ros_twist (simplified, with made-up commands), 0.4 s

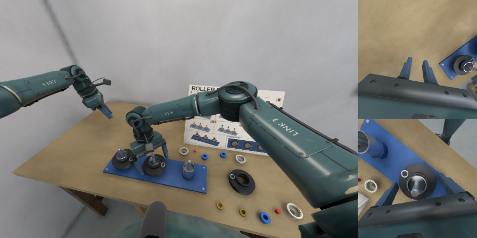R 399 42 52, -25 -14 -96, -50 87 1, 104. L 644 252 146, 9 -26 -96, -94 -33 0, 28. Base. Camera 115 -14 491, 78 -12 -61, -16 -99 0

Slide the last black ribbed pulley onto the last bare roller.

right_twist: {linear: {x: -0.003, y: -0.010, z: 0.136}, angular: {x: 0.00, y: 0.00, z: 0.00}}
right_gripper: {position: 0.108}
left_twist: {linear: {x: 0.000, y: 0.000, z: 0.000}, angular: {x: 0.00, y: 0.00, z: 0.00}}
left_gripper: {position: 0.028}
cmd_vel: {linear: {x: 0.000, y: 0.000}, angular: {z: 0.000}}
